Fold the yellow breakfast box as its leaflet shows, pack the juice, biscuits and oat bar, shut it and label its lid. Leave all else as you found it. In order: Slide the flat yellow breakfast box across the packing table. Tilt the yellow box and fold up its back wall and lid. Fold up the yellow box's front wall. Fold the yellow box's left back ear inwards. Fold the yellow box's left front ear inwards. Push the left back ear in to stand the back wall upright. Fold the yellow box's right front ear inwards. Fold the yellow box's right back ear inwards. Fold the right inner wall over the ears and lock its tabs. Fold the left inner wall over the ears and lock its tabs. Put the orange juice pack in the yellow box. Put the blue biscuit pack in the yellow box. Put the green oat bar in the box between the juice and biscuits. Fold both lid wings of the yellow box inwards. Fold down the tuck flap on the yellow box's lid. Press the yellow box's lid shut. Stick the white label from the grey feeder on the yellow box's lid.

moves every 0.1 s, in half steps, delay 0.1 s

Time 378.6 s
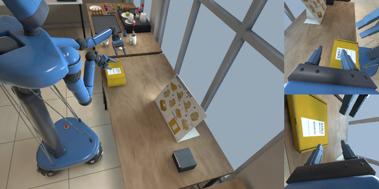C547 R465749555563563545554423533060e420775480 L480748589537559428408514464060e398722580

hold
hold
hold
R497498500 L499498498
L496498498
hold
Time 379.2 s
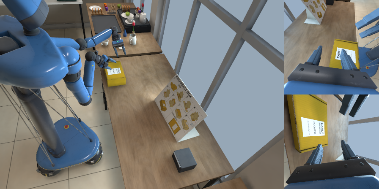C547 R465749555563563545554422533060e420775480 L480748589537559428408514464060e398722580

hold
hold
hold
hold
hold
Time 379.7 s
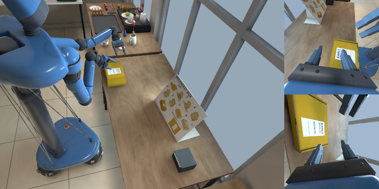C547 R465749555563563545554422533060e420775480 L480748589537559428408514464060e398722580

hold
hold
hold
hold
hold
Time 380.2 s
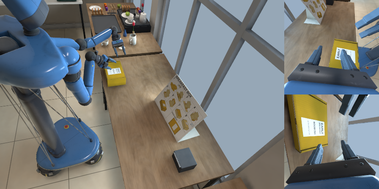C547 R465749555563563545554422533060e420775480 L480748589537559428408514464060e398722580

done
